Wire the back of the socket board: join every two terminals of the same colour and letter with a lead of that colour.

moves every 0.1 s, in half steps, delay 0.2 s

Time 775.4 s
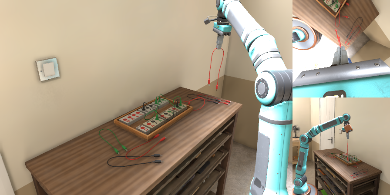C525 R596564548498599512482488598001

hold
hold
hold
hold
hold
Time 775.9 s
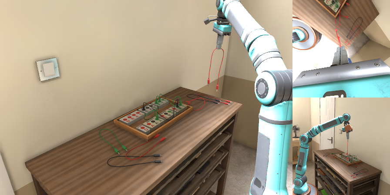C525 R596564548498599512482488598001

hold
hold
hold
hold
hold
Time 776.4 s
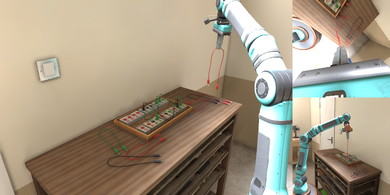C525 R596564548498599512482488598001

hold
hold
hold
hold
hold
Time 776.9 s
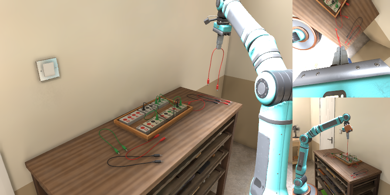C525 R596564548498599512482488598001

R487482490504498500500
R469468479507494501500
R431464456507486501500
R394474433504480500500
R366486417502472499500
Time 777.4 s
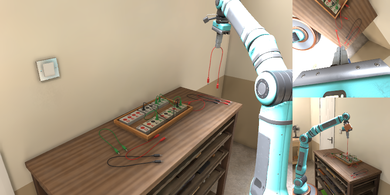C525 R590560544497599515478485596001

R353494409500470500500
R351496408499468503500
R349498409499470503500
R349498409502476506500
R348498407505482507500
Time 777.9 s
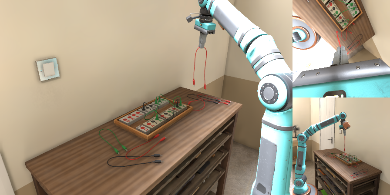C525 R559559526494599514458485590001

R350498406507490512500
R350498406509496516500
R350498406511502519500
R348498407510506522500
R346498408508510527500
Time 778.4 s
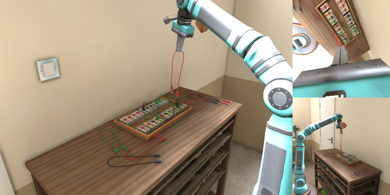C525 R527559507485597520455475586001

R346498408506514530500
R346498408503516531500
R348498407500518535500
R347498405496518537500
R348498407494518535500
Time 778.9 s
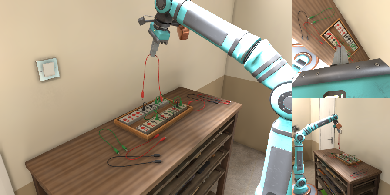C525 R495559488468591526471464589001

R346498406493514534500
R345498408490512533500
R346498408489508529500
R348498407488506527500
R346500408490500522500
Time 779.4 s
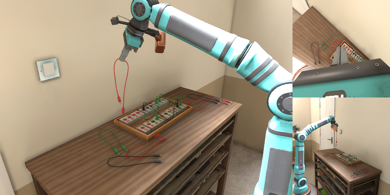C525 R463559468451584525489465593001

R350504411492496517500
R362532418492490506500
R382566429492488497500
R420612452492490486500
R457646471490494478500
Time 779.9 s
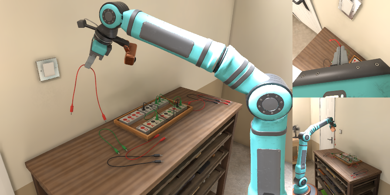C525 R433566451446582518487470595001

R487666486491498474500
R503670486490498472500
R516666471492496471500
R526658449492494471500
R541640419492490473500
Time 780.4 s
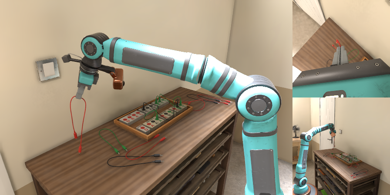C525 R430597447460591512480479596001

R551622393493486475500
R559606376495482478500
R561598369495480478500
R561598369496480480500
R559600370497480477500
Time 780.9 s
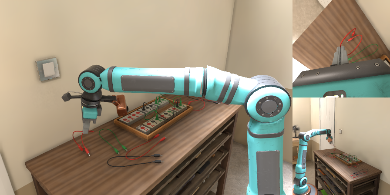C525 R441627423477597504466488593001

R558608377497480477500
R553612385496480476500
R544608407497484477500
R534598428498488479500
R522574455499492483500
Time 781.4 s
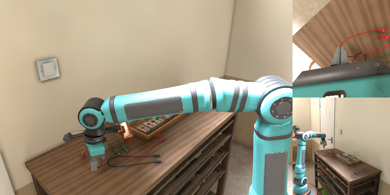C525 R452650399493600501453496588001

R513552475
R507528491499498494500
hold
R502500499
hold
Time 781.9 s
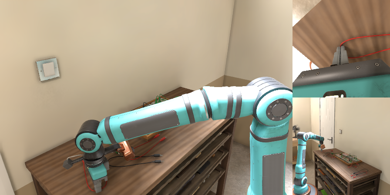C525 R454659395500600500450500587001

hold
hold
hold
R505496502
hold
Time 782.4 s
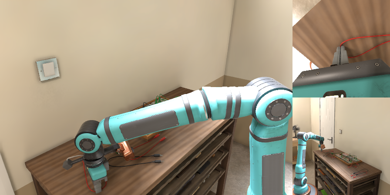C525 R454659395500600500450500587001

hold
hold
hold
hold
R504496494500488500500
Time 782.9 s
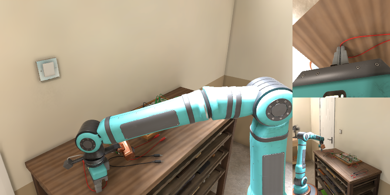C525 R454659395500600500450500587001

R506496489500474500500
R510496478500452500500
R514498472500434500500
R516498467500422500500
R515498465500420500500
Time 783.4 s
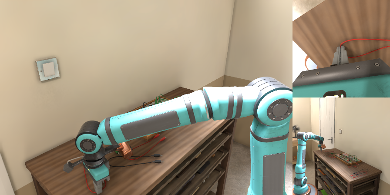C525 R455659391500600500427500569001

R513496466500422500500
R512496468500428500500
R511496476501444502500
R509498485499462503500
R507498491498480501500
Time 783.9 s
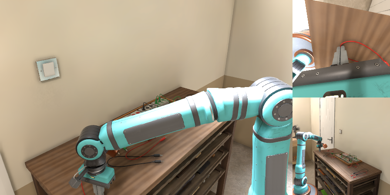C525 R457659385500600501404500526001

hold
R504496498500498500500
R502496499
hold
hold
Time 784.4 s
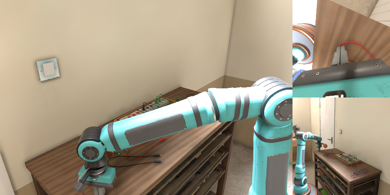C525 R458659384500600500402500517001

R502498499500500500523
hold
hold
hold
R503488503501500502500
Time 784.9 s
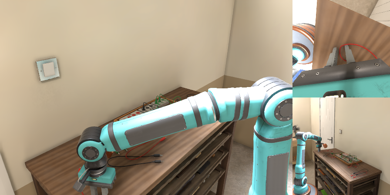C525 R458659384500600500402500518023

R505472511500500504500
R508456538497496503500
R515450579496490500500
R519456618492478492500
R525466642487464486500
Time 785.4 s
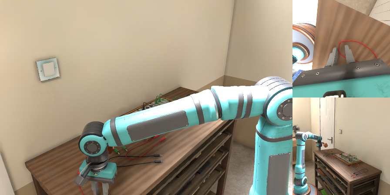C525 R459654390499600499401499515023

R528472649479450481500
R529476651472440480500
R531476650465434485500
R531474650460432489500
R532474650461438495500
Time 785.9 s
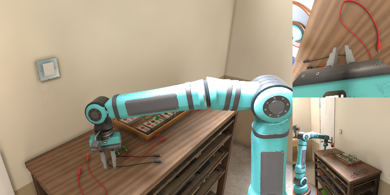C525 R464647424515597483404510474023

R533474647463448501500
R533482632469464503500
R531498611475480502500
R522514580484490498500
R514524546491496495500
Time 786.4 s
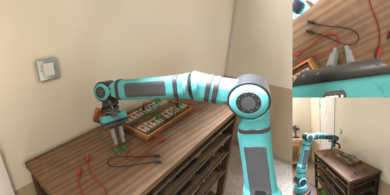C525 R470644450522591466416500446023

R506522519496498495500
hold
hold
hold
hold
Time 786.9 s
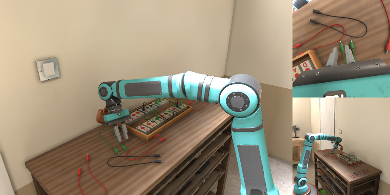C525 R471648456525589462417500444023

R502512499
R502528499
R504544500500502500500
R504548500
R504540500
R502528499
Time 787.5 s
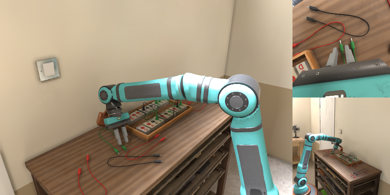C525 R471654456525589462417500445023

hold
hold
hold
hold
R502498499500500500476
hold
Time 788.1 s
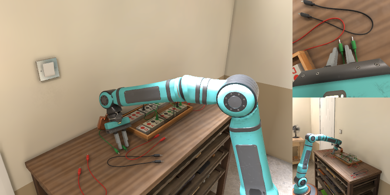C525 R471658456525589462416500445023

hold
hold
R504486500502502504500
R507466501505502507500
R521432508520504515500
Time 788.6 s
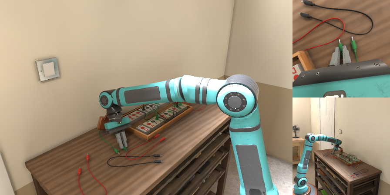C525 R471658456525589462416500445010

R539396516540508522500
R559374525561512530500
R570372531576516534500
R578388538582516538500
R582404547585516539500
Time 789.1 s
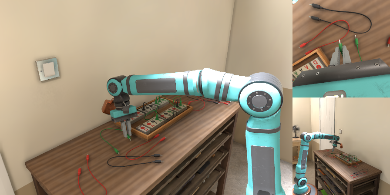C525 R479638460508599489413502451010

R587422560585514539500
R594438575587514540500
R603456591586510541500
R611472604586508541500
R616484615580504537500
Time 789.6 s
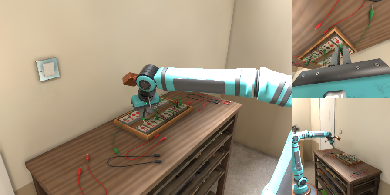C525 R499622476480582554407501463010

R618492625570502531500
R615494633555504522500
R609494640539512514500
R595494638525518507500
R577498628512522502500
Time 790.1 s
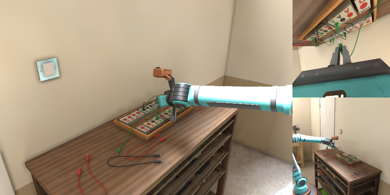C525 R521620500469549582406498466010

R558504603504520498500
R540510572499516498500
R524512540499510498500
R512508517
hold
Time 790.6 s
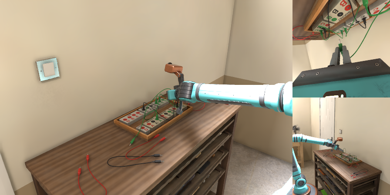C525 R532621520479545587403499477010

R503500501
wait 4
R499498498
hold
hold
hold
R498504512
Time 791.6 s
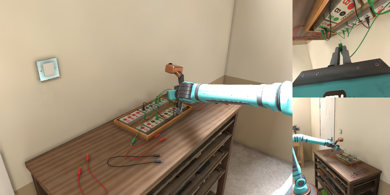C525 R533622521480545587402499478010

R496514526
R491532545499500498500
R488548553
R491568543
R496582526
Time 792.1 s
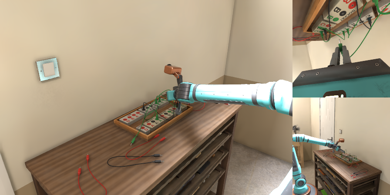C525 R531628529481546587402500478010

R500574509502500499500
R500560500
R501538497
R501526497
R502518499
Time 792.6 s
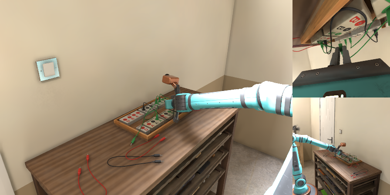C525 R530642531481545587402500478010

R502516499
R502520499
R501522497
R501524497
R501524497
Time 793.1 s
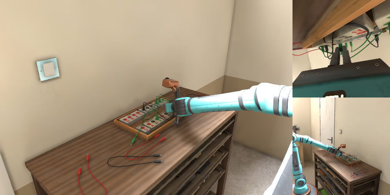C525 R530645531481545587402500478010

R502522499
R502516499
R502510499
R502504499
R502500499
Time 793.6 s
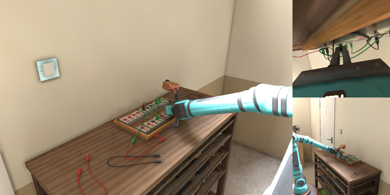C525 R530647531480543588402500478010

R502498499
hold
hold
hold
R502498499500502500514
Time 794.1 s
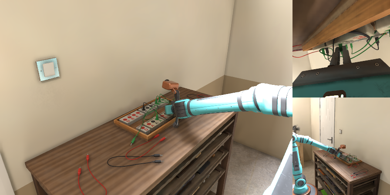C525 R530647531481545587402500478010

hold
hold
hold
R502488490500498500500
R507472475503498501500
R508446448507494495500
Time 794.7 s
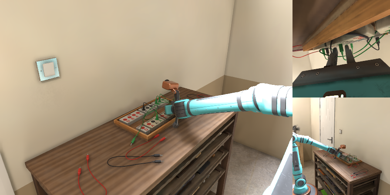C525 R530647531481545587402500479024

R511416419511490484500
R502402405509484470500
R488402403504480459500
R471416414497476449500
R460430424491472445500
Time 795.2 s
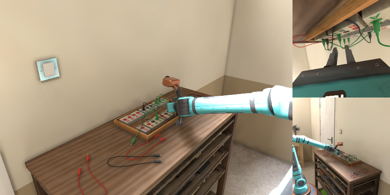C525 R532633518480543588404512473024

R454446429483466442500
R450458430479460442500
R447470434473452442500
R444478437471446443500
R442486438467440445500
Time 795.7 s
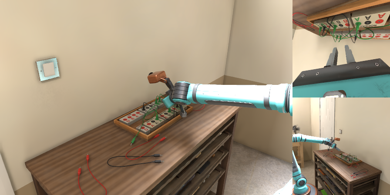C525 R522620500481560578429546447024

R443492440465436450500
R441496440463430455500
R443500444463426460500
R442504447461420467500
R443510449462418473500
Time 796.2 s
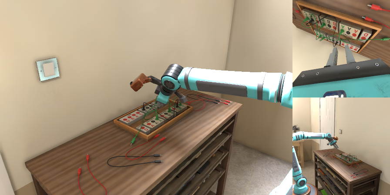C525 R510618488478584550482547414024

R442516451462416482500
R442524453462414488500
R441532456463414494500
R442540458461414500500
R439554459459416505500
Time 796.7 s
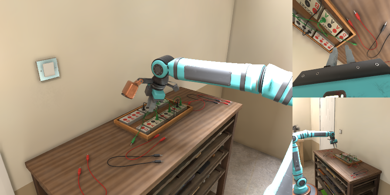C525 R497622477473596510543522413024

R438568462456418510500
R440582467460428513500
R446590471463442510500
R459584476470460506500
R476566484478478501500
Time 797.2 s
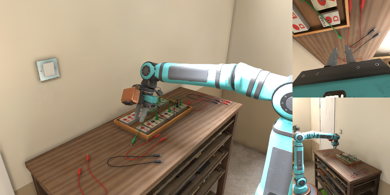C525 R484636469474591467584505446024

R490540491
R498518496
hold
hold
hold
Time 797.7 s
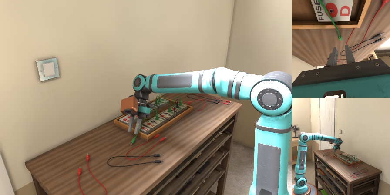C525 R481645467477587456589501455024

hold
hold
hold
R503498501
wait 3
R504510498500498500500
R504526498
R504542498497498499500
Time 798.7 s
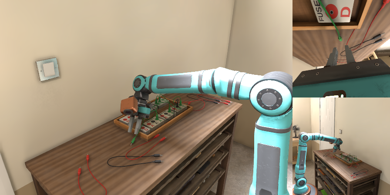C525 R481646467477587456589501455024

R504548498
R504540498
R504526498
R504512498
hold
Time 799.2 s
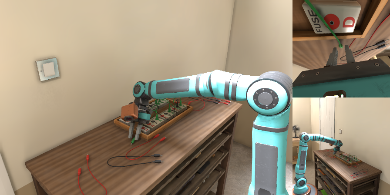C525 R481655467478587455590499455024

hold
hold
R502498499500498500476
hold
hold
hold
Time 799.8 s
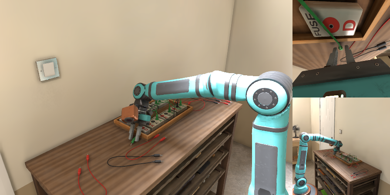C525 R481656467478587455590499456010

R503494501
R503476503503502503500
R508448508505506507500
R519404518508514509500
R530370533509526511500
